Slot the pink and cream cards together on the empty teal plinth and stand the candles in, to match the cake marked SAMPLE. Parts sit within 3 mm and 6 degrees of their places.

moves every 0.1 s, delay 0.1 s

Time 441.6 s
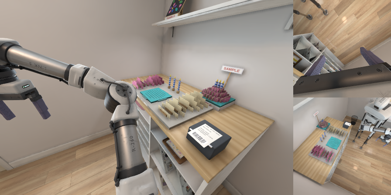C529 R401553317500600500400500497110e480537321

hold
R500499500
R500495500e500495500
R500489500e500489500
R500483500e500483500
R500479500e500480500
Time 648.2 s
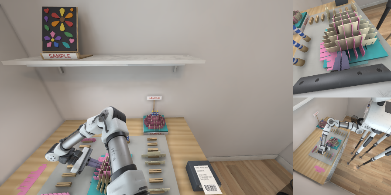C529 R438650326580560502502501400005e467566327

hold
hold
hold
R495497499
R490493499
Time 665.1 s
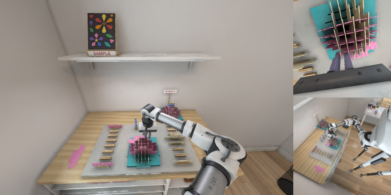C529 R505640364500600501400500498013e572582302

R500506500
R500506500
R500506500
R500504500
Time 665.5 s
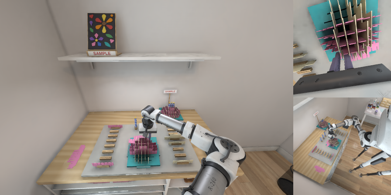C529 R505643364500600501400500498013e572583302

hold
hold
R500500500500500500487
hold
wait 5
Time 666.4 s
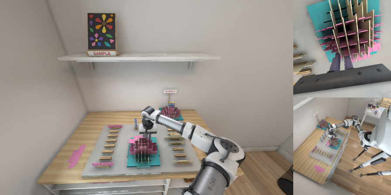C529 R505644364500600501400500498012e572584302

hold
hold
hold
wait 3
R501500501
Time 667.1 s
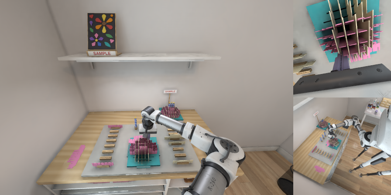C529 R505644364500600501400500498000e572584302

hold
hold
hold
R500499500
R500496500
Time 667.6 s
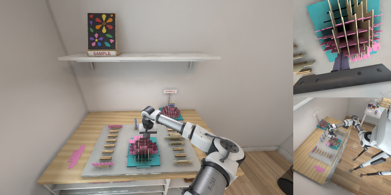C529 R505644364500600501400500498000e572584302

R500493500
R500491500
R500488500
R500486500
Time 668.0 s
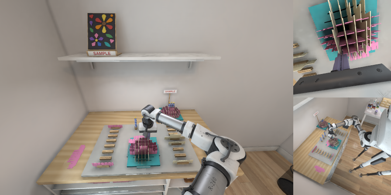C529 R505641364500600501400500498000e572582302

R500486499
R500488499
R501492500
hold
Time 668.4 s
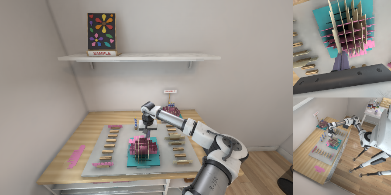C529 R505635364500600501400500498000e572580302

hold
hold
hold
R500499500
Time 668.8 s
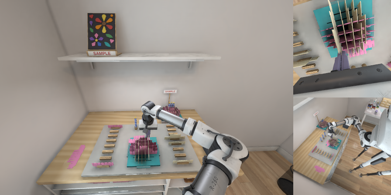C529 R505635364500600501400500498000e572579302

R500494500
R500487500
R500475500
R502467500500501500500
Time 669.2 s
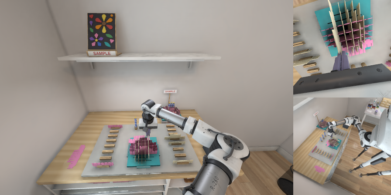C529 R505631364500600501400500498000e572578302

R509470497500504500500
R519480493500509500500
R533489489500518500500e518499475
R544494485500527500500e522501467
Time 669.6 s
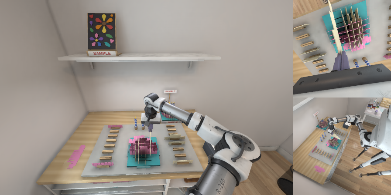C529 R511621362500600501400500507000e574572299

R548497484500533500500e522499463
R547498484500535500500
R544500485500537500500
R543500486500537499500
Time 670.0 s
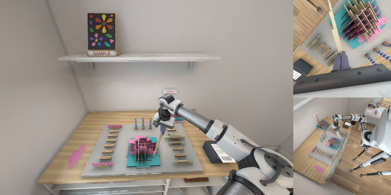C529 R530619355500600502414499552000e583572284

R543502486500537499500
R543503485500537499500
R545507485500537499500
R547512485500535499500
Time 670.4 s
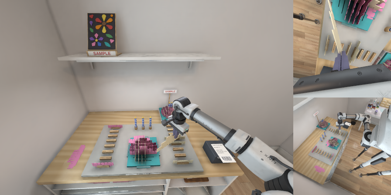C529 R548620349502600501453500588000e588571270

R546521485500531499500
R541529486500525499500
R529536490500516500500
R517539494500508500500
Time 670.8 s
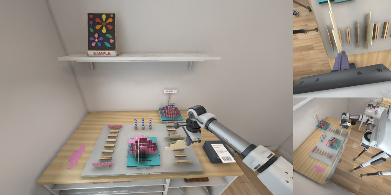C529 R566630343503600500493500600000e591574258

R507532498
R502520500
R500509500
hold
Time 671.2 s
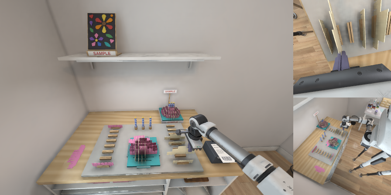C529 R569642342503600500497500600000e591580255

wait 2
R500500500
R500501500500501501500
R501502500
hold
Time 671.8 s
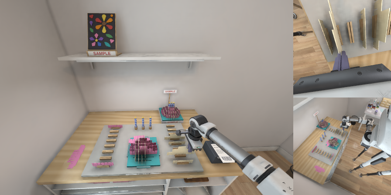C529 R569642342503600500498500600000e591580255

R500502500
R500502500
R500503500
R500503500
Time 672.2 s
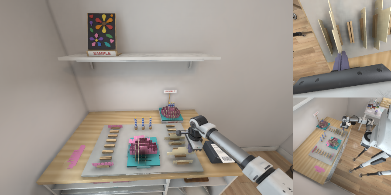C529 R569643342503600500498500600000e591581255

hold
R500500500
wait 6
R500501501
R500504501501499501500
R500506500
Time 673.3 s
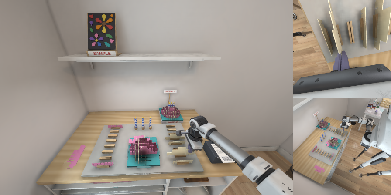C529 R570643342503600500498500600000e591581255

R501506500500500502500
R500506501500500502500
R500506501
R500505500
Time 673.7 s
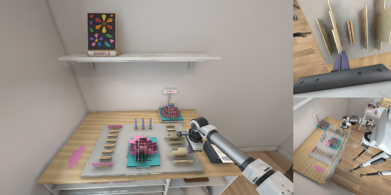C529 R570646342500600501497499600000e591583254

R500503500
hold
hold
hold
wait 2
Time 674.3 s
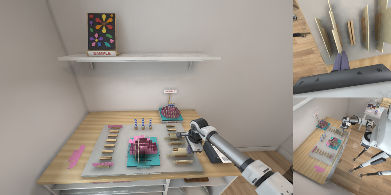C529 R570647342500600501497499600000e591584254

hold
hold
R499500500500500500512
hold
R500500500
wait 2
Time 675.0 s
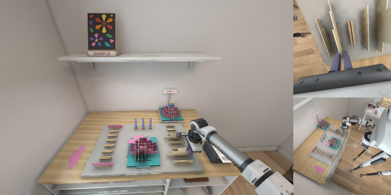C529 R570647342500600501497499600012e591584254

hold
R500498500
R500492500
R499482500
R496471501500499500500
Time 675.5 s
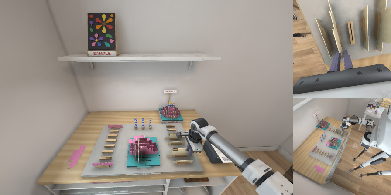C529 R570646342500600501497499600012e591583254

R489465503500495500500
R477464507500489500500
R464470511500482500500
R455478513500475500500
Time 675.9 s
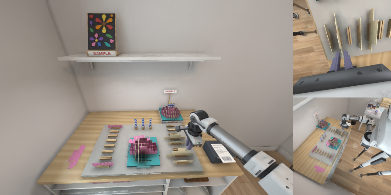C529 R565633343500600501490499599012e591576257

R452486514500469500500
R452491514500466500500
R453495514500465500500
R455498514500464500500
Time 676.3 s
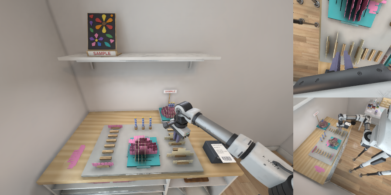C529 R545625349500600501450499587012e588572269

R456499514500464500500
R455500514501465500500
R453501514501465500500
R451503515500465500500
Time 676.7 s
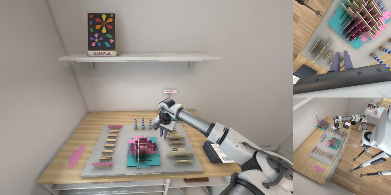C529 R527625355500600501414499551012e583572284

R451505515500468500500
R454508514500474500500
R463514511501481500500
R476521507501489501500
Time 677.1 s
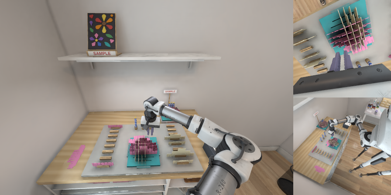C529 R507627361500600501400500508012e573574300

R489523504500496501500
R497520501e498514503
R499513500
R500507500
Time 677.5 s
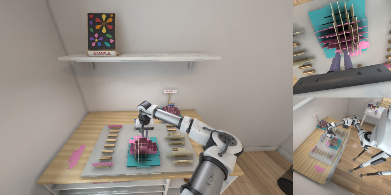C529 R500635363499600501400499497012e569578305

hold
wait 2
R500500500
R500503500
R501505500
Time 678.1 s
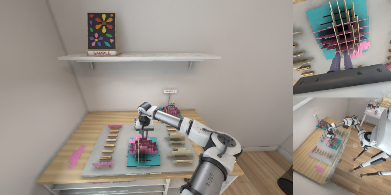C529 R500637363499600501400499498012e569579305

R501506500
R501506500
R500506500
R500506500
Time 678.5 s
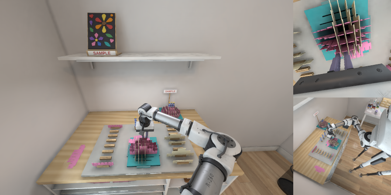C529 R500639363499600501400499498012e570580305

R500506500
R500506500
R500506500
R500506500
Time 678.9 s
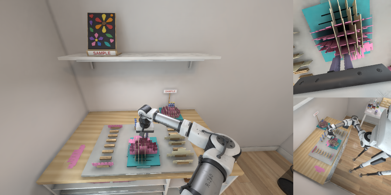C529 R500642363499600501400499498012e570582305

R500505500
hold
hold
hold
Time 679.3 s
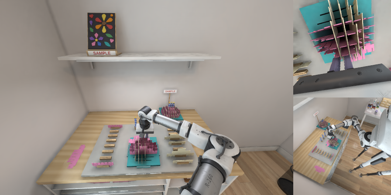C529 R500643364499600501400499498012e570583305

R500500500500500500488
hold
hold
hold
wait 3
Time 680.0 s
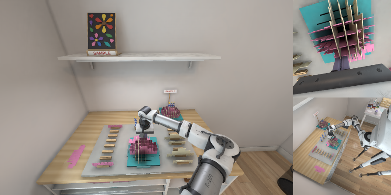C529 R500643364499600501400499498000e570583305

hold
R500498500
R500496500
R500493500
R500491500
R500488500
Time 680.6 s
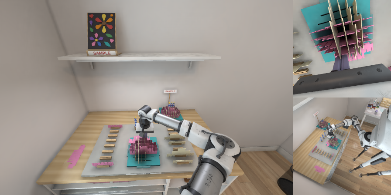C529 R500641364499600501400499498000e570582305

R500487500
R500486500
R500487500
R500492500
